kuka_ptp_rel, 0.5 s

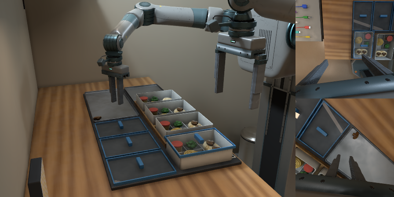R joints 99 34 -112 83 -80 74 24, 689 -241 925, -1 0 -100, 38 -92 0, 34. L joints 106 58 -89 108 -77 101 -129, 552 348 1115, 0 0 -100, 0 -100 0, 128. Torso joints 716. Base. Camera 1098 928 1399, -40 -84 -35, -90 44 -2

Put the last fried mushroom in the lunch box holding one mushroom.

R: PTP_REL {A1 -4.79, A2 -8.83, A3 -0.40, A4 -21.48, A5 4.19, A6 -0.18, A7 3.99}
L: PTP_REL {A1 0.08, A2 0.04, A3 0.04, A4 0.15, A5 0.06, A6 0.05, A7 0.12}
